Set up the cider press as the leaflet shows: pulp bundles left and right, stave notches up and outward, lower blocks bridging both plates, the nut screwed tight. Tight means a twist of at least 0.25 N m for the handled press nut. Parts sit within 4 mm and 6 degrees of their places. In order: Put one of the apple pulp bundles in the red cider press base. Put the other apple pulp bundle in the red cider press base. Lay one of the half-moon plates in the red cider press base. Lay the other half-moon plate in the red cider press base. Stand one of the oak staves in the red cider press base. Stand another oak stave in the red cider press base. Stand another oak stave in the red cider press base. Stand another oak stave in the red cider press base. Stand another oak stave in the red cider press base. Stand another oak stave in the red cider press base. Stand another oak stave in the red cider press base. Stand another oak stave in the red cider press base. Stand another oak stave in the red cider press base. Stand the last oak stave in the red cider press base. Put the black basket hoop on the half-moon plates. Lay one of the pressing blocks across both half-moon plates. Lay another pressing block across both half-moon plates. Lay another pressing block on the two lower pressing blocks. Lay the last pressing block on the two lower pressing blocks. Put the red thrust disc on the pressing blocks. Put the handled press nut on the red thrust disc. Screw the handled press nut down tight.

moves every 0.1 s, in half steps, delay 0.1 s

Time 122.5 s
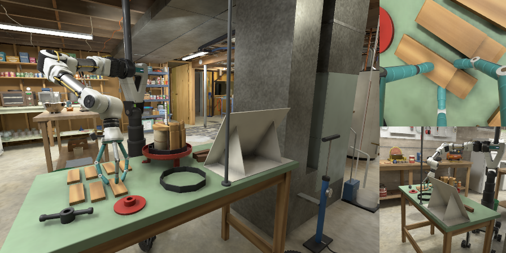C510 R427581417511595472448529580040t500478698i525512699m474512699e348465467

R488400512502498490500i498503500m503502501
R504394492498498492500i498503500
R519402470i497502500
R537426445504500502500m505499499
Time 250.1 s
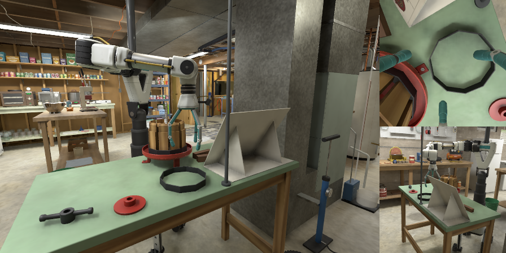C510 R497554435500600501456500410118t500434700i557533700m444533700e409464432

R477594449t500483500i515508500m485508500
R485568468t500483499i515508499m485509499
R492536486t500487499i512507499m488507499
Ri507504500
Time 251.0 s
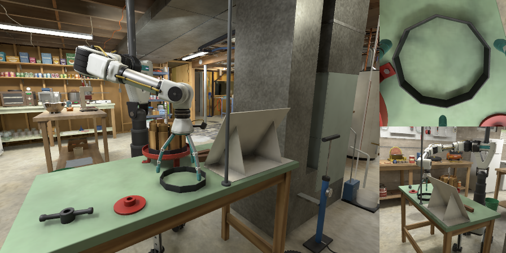C510 R492573423500600500460500408175t500404699i584548700m416548699e409470432

Rt500491496i507504496m492504496
Rt500481490i516509489m484509490
Rt500477487i520512486m480512486
Rt500482488i517510487m484510487
hold
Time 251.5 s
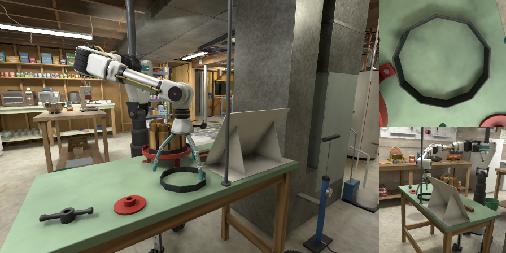C510 R492573423500600500460500409175t500385689i598557690m402557690e409470432

Rm496502497
hold
hold
Rt500507503i494497503m506496503
Rt500512507i489494507m511493507
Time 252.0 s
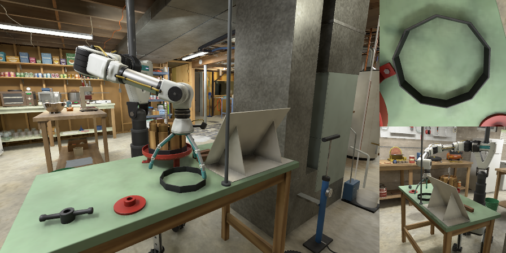C510 R492573423500600500460500409175t500377683i608562682m392562682e409470432

Rt500513508i490494508m510494508
Rt500507505i492495507m509495508
Rt500506504i495497504m505497504
Rt500501500
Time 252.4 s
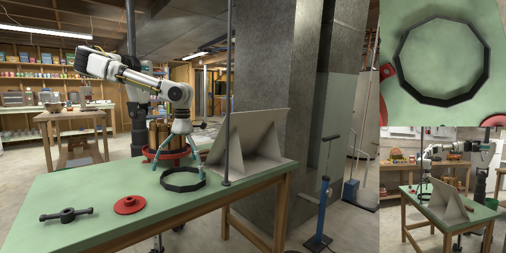C510 R492573423500600500460500409175t500391692i596555691m405555692e409470432

Rt500507503i491495504m508496503
Rt500502502i497498502m502499502
Rt500503501i495497502m504498502
Rt500508503i489494505m511494505
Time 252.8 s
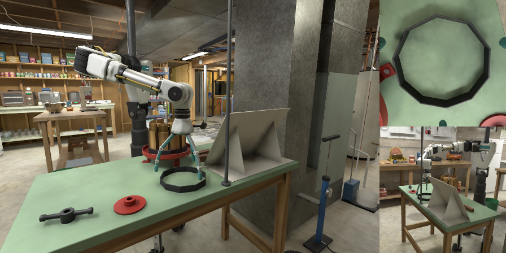C510 R492573423500600500460500409175t500396695i590552694m410552694e409470432

R498506502t500499500i502501500m499501500
R498520502
R498534502i507504497m493504497
R498542504500500498500
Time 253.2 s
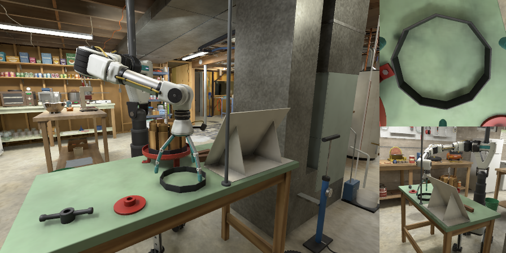C510 R492575423500600500460500409175t500395695i590552695m410552695e409471432

R498536504
hold
Rt500506503i495497503m505497503
Rt500512505i491495505m510494505
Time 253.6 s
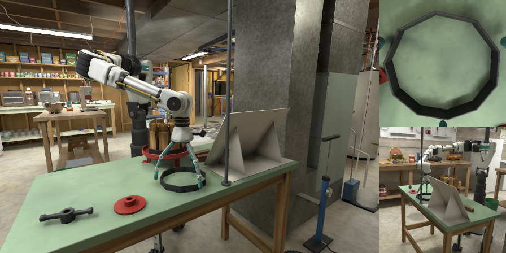C510 R492581423500600500460500409175t500395695i591552694m409553694e410473433

Rt500512504i491494504
Rt500509502i492495503m508495503
Rt500503501i496498501m504498501
Rt500509503i488493504m512493504
Rt500517505i479488507m521488506
Rt500522505i473484507m527484507
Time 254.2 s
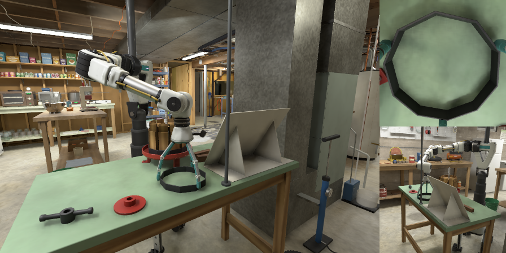C510 R492581423500600500460500409175t500406699i583547699m418547699e410473433

R500492502i473485507
R500480500t500520505
R502452498
R504414492
R508378490500504500500
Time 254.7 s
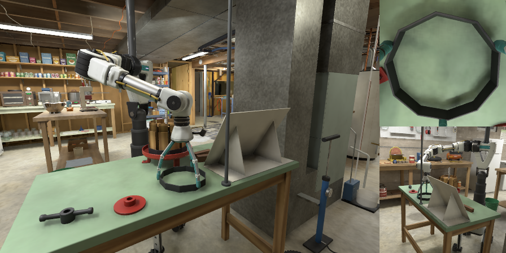C510 R492579423500600500460500409175t500407699i582548699m418547699e409473433

R512352488500506500500
R516338494500510500500
R516332506500512500500e500444496
R515334524500514502500
